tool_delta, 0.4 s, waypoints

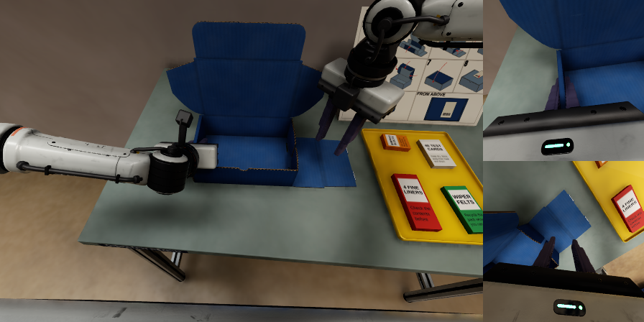R 203 383 334, 0 100 0, 61 0 -79, 43. L -112 470 406, 4 62 78, 100 0 -5, 9. Base. Head 2 54. Camera 497, 0 81 59, 100 0 0

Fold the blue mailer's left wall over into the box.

R551544520500500428472 L490496506499502501498 E500499
